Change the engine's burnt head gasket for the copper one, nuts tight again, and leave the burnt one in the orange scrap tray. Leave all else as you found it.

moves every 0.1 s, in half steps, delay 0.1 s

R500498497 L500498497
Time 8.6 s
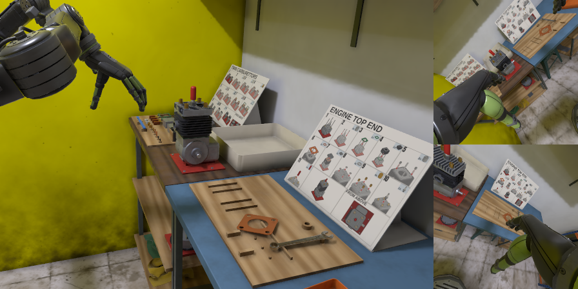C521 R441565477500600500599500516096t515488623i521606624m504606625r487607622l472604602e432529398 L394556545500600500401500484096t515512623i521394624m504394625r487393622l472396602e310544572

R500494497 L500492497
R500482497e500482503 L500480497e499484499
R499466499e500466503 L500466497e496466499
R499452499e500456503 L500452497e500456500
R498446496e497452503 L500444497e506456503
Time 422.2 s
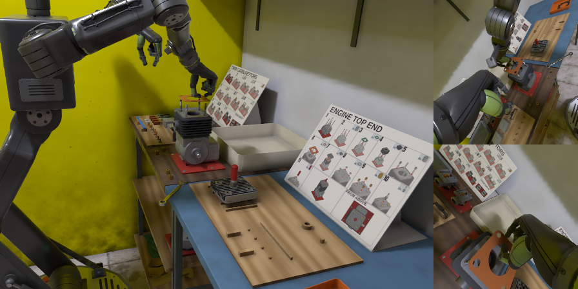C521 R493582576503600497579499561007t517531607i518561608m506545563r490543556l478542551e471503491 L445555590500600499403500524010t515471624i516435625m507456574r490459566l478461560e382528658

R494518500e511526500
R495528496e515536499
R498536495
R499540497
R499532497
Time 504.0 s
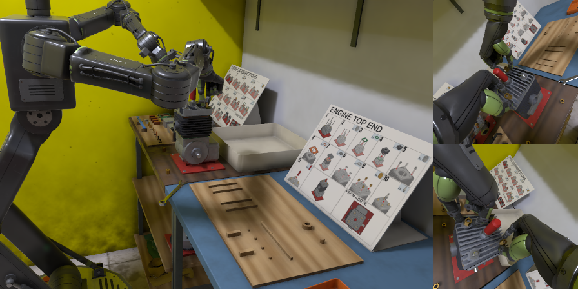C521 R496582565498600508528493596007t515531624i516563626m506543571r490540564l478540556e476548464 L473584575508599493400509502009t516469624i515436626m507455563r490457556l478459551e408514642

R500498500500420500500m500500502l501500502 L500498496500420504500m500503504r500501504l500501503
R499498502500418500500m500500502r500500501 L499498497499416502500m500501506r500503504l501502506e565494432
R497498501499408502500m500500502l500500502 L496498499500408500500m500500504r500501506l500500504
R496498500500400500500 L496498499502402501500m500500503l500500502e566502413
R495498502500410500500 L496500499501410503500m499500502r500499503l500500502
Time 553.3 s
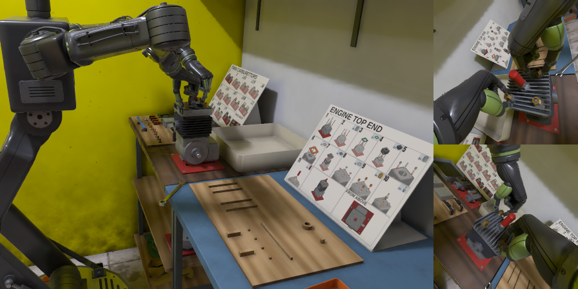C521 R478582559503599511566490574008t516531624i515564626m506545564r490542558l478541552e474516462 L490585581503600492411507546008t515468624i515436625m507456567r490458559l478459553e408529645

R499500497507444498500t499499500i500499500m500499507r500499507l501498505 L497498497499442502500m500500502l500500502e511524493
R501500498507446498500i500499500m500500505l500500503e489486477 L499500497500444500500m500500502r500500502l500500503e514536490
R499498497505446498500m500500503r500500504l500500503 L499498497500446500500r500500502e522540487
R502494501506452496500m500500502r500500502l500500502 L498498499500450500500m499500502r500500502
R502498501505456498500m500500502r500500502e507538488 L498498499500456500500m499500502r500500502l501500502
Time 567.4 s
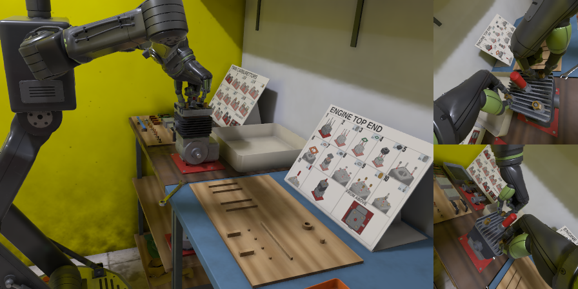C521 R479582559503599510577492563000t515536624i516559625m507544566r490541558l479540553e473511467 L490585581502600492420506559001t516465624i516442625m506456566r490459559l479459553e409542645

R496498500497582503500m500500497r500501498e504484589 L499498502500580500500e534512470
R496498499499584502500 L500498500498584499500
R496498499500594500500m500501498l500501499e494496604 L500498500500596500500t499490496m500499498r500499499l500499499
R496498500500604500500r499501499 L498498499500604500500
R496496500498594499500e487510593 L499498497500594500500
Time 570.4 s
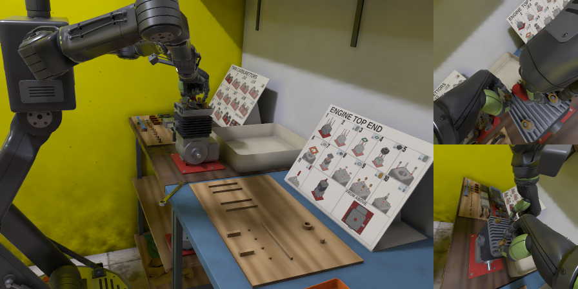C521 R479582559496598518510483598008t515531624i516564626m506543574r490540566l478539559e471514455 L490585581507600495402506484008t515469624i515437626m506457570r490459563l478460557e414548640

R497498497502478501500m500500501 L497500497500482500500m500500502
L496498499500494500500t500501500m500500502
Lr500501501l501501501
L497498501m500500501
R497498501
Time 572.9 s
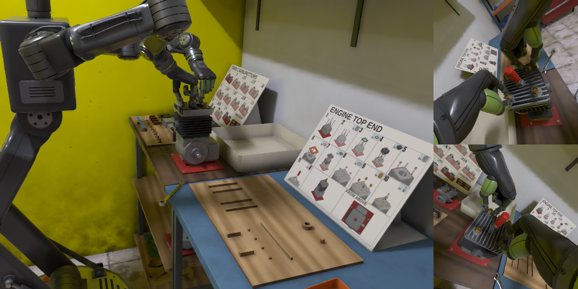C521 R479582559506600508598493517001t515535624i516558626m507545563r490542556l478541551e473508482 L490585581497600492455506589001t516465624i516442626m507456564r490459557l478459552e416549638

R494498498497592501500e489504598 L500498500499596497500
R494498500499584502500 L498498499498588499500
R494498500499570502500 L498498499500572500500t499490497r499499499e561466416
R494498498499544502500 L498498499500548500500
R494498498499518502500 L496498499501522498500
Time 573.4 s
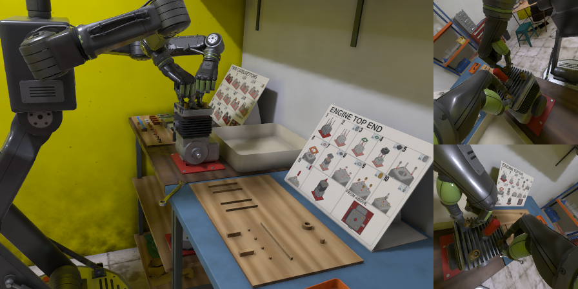C521 R479582559509600502587493451002t515535624i516558626m507545563r490542556l478541551e471511501 L490585581492599494524508597001t516465624i516442626m507455563r490458556l478459551e431544619

hold
hold
R494498498499498502500t501508498i502491497r500501500 L498498499502496501500t499493498i501510497
R494498498499492502500t500502499i500497499r500501500 L498498499502492501500t500498499i500503499
R494498498499480502500t500499500i500501500r500499500 L497498501500480500500t500501500i500499500
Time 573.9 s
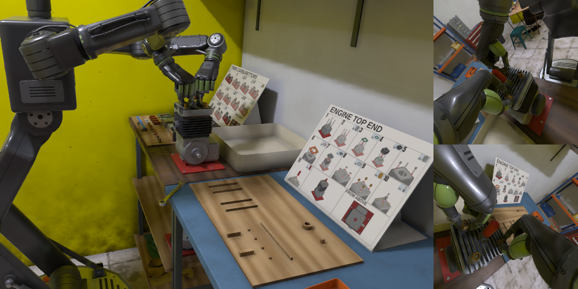C521 R479582559509600501587493451002t516535624i516559626m507545563r490543556l478541551e471511501 L490585581492600494524507597002t516465624i516441626m507455563r490458556l478459551e431544619

R494500498499462502500t499496500i499503500r500499500 L496498500500462500500t500504500i500497500
R496500499502434501500t500496500i500503500e509486441 L496500500500434500500t500504500i500497500
R499498497502410501500t500498500 L496500500500410500500
R497496497500404500500 L494498500500404500500e431506579
R497498497500408500500 L494498498500408500500t502503501
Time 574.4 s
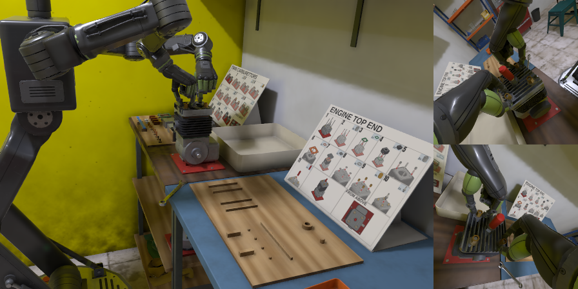C521 R478582559506600506599493514008t516531624i516563626m507545563r490542556l478541551e473508484 L490585582497600492460506592007t515468623i516437626m507455563r490458556l478459551e417548637

R499498497500412500500e504514403 L496500499500414500500
R501500496503418497500i500499499e497514409 L497500497500418500500
R501498496506420496500 L495500496500420500500e482502515
R500498496505428498500i500501500m500500501r500500501l500500501 L493500495498430499500t502501500e494532500
R501498498505442498500 L497500497498440499500e504542489
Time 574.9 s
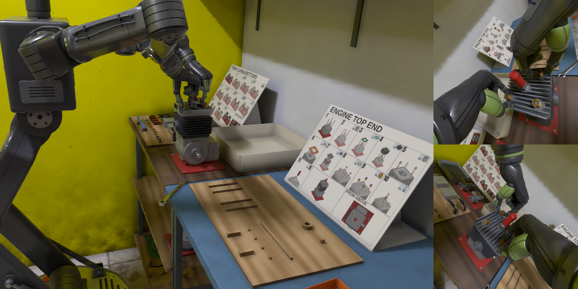C521 R478582558502599511561490579008t516531624i515563626m507545563r490542556l478541551e472511461 L490585581504600492408507540009t516470624i516438626m507455563r490458556l478459551e409547645

R500500500507450498500 L499500497500448500500e514542480
R498500499507450498500m500500502r500500501l500499501e488476491 L498498499500450500500e517540476
R501498498505454498500t500499500m500498504r500498503l501499504 L496498499500452500500
R503494499505462498500m500498505r500499506l500500503e499498497 L496498499502458501500i500498499m500500501r500500501l500500501
R500496500505466498500t499499500m500498505l500499503 L498498499502464501500t499498500m500501503r500502502l500501502
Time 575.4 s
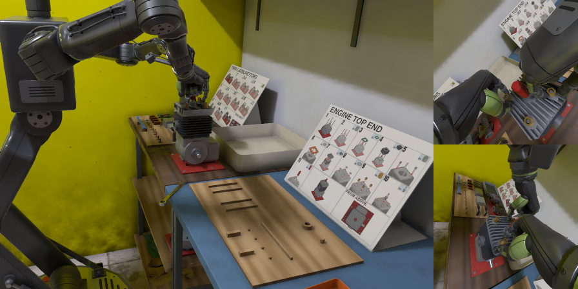C521 R479582559498599517521484596008t516531624i516564626m507543567r491540560l478540555e470507458 L490585581507600494400507495009t517470624i516437626m507455563r490458556l478459551e413555640

R498500499504466500500m500499504r500499503l500500502e518578475 L499498497500468500500m500502503r500502502
R498500499503468499500r500500502 L499500497500472500500t498499500i499500500m500502504r500501504l501502503
Rm499500502r500500502l501500502 L498498499502484501500m500500506l501502503
R496496500500494500500m499500502r499500503l501499503 Lm500498505r500501503
Rm500501502l500500502 L496498500500500500500m500499504r500500502l501500502
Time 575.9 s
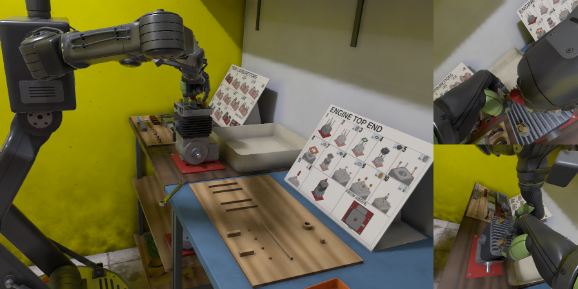C521 R479582558495598518501482598007t515530624i516564626m506542572r490540565l479540558e473520454 L490585581508600496403506475008t515469624i515436625m507457570r490460561l478461555e416555636

Rl500500501 Lr500500502
R498498499501498498500t500504501i500494500m500502502l500500501 L498498499500498500500t500497500i501505500m499500503r500500504l500500504
R498498499501490498500 L498500499500488500500r500500504
R498498499500484500500t500505500i500493500 L497500501500484500500i501505500
Rt500506500i501495500 Lt500497501i499500500m500500501
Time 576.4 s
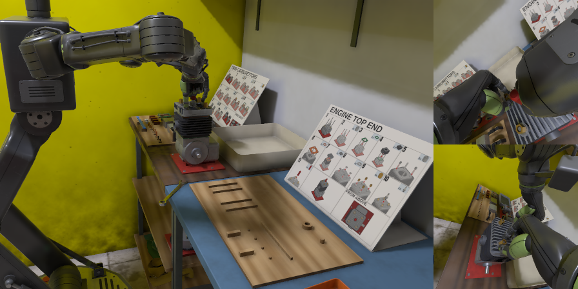C521 R479582559494598518494482598003t515533625i515559626m506544574r490540566l478539560e473523454 L490585581508600496405506469004t515466624i516439626m506456574r490460566l478461560e417555635

R498500499500506500500t500505498i501494498r500500499 L497498501500504500500
R496500500500524500500t501509497i502489496m500500497r500500497l501500498 L497500501500522500500t500496500
R496500500498538499500t501513495i502485494 L497500501500538500500t500498499i501503499
R496498500496540500500m500500497r500500497l501500497e487428525 L499500502500540500500t500494498i501508498m500500499r500500499l501499499
R496498500495536502500m500500497r500500497e491454518 L499500504500538500500t500490496i502513496m500500497r500500497l501500497
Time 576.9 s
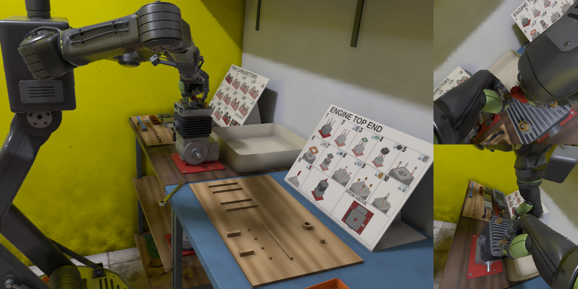C521 R479582559498598517516483597001t514535624i516558626m506544572r490540564l479539558e471512456 L490585581506600495401506490002t516464624i516440626m506456574r490460566l478461560e414555638

R496498499497536503500m500500497r500500497l501500498e500494506 L499498502501536498500t500487496i502514496l501499497
R496498499497538501500m500500497r500500497l500500498 L500498500499536497500m500500497r500500497
R496498499496538500500 L498498499498536499500m500500497r500500497l501499497e486486516
R496498499495540502500t503512496m500500497r500501497l500500498 L497500501500540500500m500500497e489468517
R496498499494556504500 L498500499500556500500m500500497r500500497l500500498e491454518
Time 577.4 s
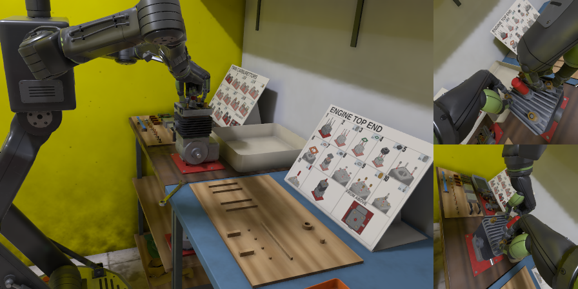C521 R479582559501599514549488586001t514536624i516558626m506544568r490540560l479540554e472512459 L490585581505600493404506526000t516464624i516441626m506456569r490460561l479460555e409551643

R496498499493574506500m500500497r500501498l501501498 L500500500500572500500m500500497r500499497l500500498
R496498499493580506500 L499500502498578499500e512496492
R496498499497582503500m500500497r500501498l500501498 L500500500498582499500m500500497r500499497l500499498
R496498499497584501500e502486592 L500500500500584500500e538506465
R494498498497590501500 L501500498501590498500
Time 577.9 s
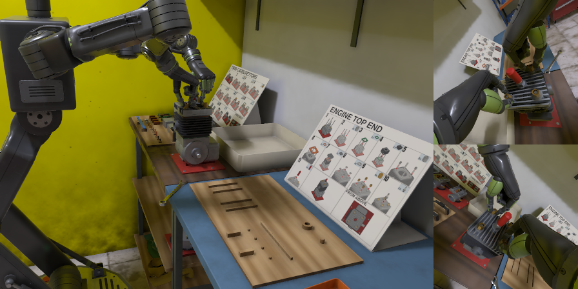C521 R479582559505600508595493531001t515536624i516558626m506544564r490541557l478541552e474510477 L490585582498600491446506584000t517464624i516441626m506456565r490459557l478459552e414548640

R494498498497600501500m500501499r500502499l500501499e492498610 L501500498501600498500t498488496i502513495m500499498r500499499l500499499
R494498498499600502500 L499500497500600500500
R494498498500588500500 L500500496500588500500
R494498498498562499500 L500498496500564500500
R494498498497530501500e494504528 L497498497502530501500
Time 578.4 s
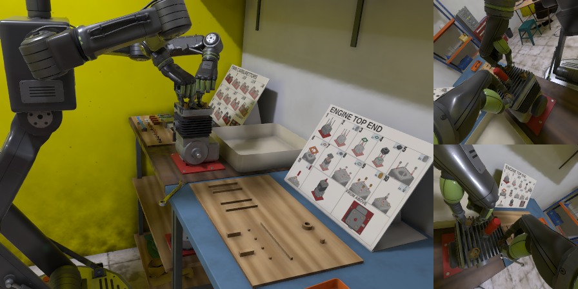C521 R479582559509600502588493453001t515535624i516558626m507545563r490543556l478542551e472513501 L491585582492600494523508597001t518463624i516440626m506455563r490458556l478458551e431545619

L495498496502508501500
hold
hold
R495498496501496503500t500506498i501492497 L497498497502498501500t498494498i501508498
R495498496501492503500t500501500i500499500 L497498497500494500500t500499500i500501500
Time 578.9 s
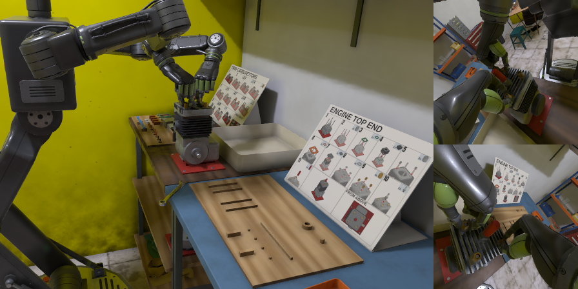C521 R479582559509600501586493450002t516535624i516558626m507545563r490543556l478542551e471512501 L490585582492600495525507596001t517463624i516440626m506455563r490458556l478458551e431545618

R495498496499480502500t500498500i500502500 L496498499500480500500t500502500i500498500e487502523
R495498496500462500500t500496500i500504500 L496500499500462500500t500504500i499496500
R497498497500434500500t500496500i500504500 L496500499502434501500
R499498497499410502500e513490413 L494500500502410501500i500498500
R499498497500404500500t500499500i499502500m500500502r500499502l500499501 L494500500500404500500t501502500
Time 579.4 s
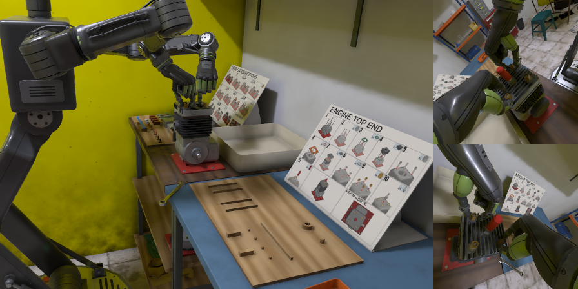C521 R479583559507600505600494496009t516531624i516563626m507545563r490543556l478542551e473510489 L491585582495600493477506597006t516467624i515436626m506455563r490458556l478458551e421548633

R499498497502408501500m500501504r500497503 L494500498498408499500
R499498497502412501500i500500499m500499505r500498506l501498505e500512402 L494500498500414500500t502502500e452482544
R500498496503416497500m500498507r500499504l501499503 L494500498500418500500
R501498496506420496500m500499505r500500503l500499503e492514418 L495500496498420499500e480506514
R501500496506430496500i500499500m500501503r500500502l500499504 L496500494498430499500e497534497
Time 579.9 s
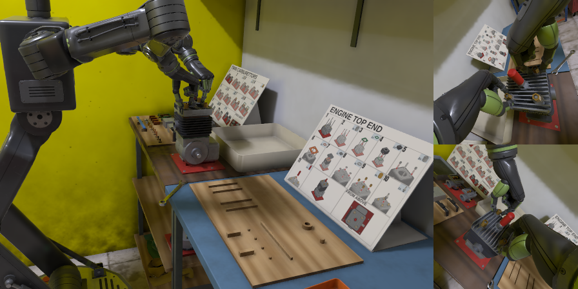C521 R478582558502599510570491570008t516531624i515564625m507544570r490540561l478540555e473513464 L490585581503600492414506551008t518468624i515436626m506455563r490458556l478458551e409546645

R501498498506440496500m500500502 L499500497500440500500e507540488
R501498498507446498500m500500502r500500502l501500503e488488474 L498500499500446500500e514542480
R501498498507450498500r500500502 L498498499500448500500e518540475
R501498498505454498500m499500502r500500502l500500501 L498498499500452500500t500500501
R500496500505460498500r500500502l500500501e501508496 L498500499500458500500t499501501m500500502r500501501l500501501
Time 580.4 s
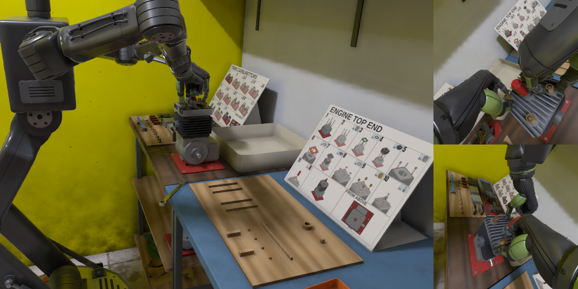C521 R478582558498599516527485595008t516531624i516563625m506544573r490540565l479539559e470509458 L490585581507600494400507502009t518469624i515436626m506455563r490458556l478458551e412555640

R499496502505462498500e513554483 L496500499502462501500r500501502
R498500499503462499500e516578478 L497500497501464503500t499501500l500500501
R499500497502472501500 L499500497499474502500m500500502l500500502
R499498497502488501500 L498500499500488500500m500501501r500500501
L497500501m500501501
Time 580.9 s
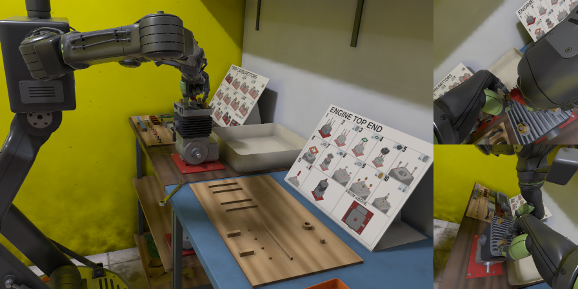C521 R479582558494598518501482598008t516531624i516563625m506544574r490540566l479539560e473521454 L490585581508600495403506475009t516470625i515436626m506455566r490459559l478459553e416555636

Ll501500500
hold
hold
R498498499500494500500t499504500i500495500 L498500499502480501500t498495500i500506500m500501508r500501507l501502506
R497498501500488500500 L497500501502462501500
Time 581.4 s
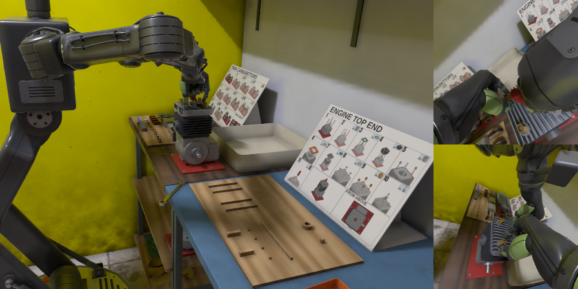C521 R479582559494598518499482598007t515532624i516562625m506544574r490540566l479539560e473522453 L490585581508600496405506470007t516469625i515437626m507457568r490459561l479460555e417555635

Rt499505500i500495500 L498500499500474500500t499495500i501507500
R498498499500502500500t500502500i500498500 L498500499500496500500t500495500i501502499
R498498499499518497500t501504498i501495498l500500499 L497500501500516500500t501497499i501505498
R496500500498530499500t501508497i502490496m500500497r500500497l500500498 L497500501500532500500t501493497i501509497m500500499r500500499l500500499
R496498500497536501500t501511496i502486495l501500497 L497500501500538500500t501488496i502514496m500500497r500500497l500500497
